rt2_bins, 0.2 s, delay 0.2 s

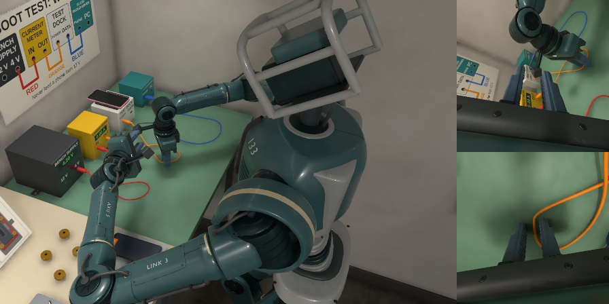R 465 -236 16, -1 -2 -100, 65 -76 1, 20. L 476 -86 212, 17 -96 -21, -35 14 -93, 26. Base. Camera -5 700 970, 20 -73 -65, -94 -33 8

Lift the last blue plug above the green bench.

0 131 117 155 132 120 122 194 128 128 128 128 128 128 195 128 128 128
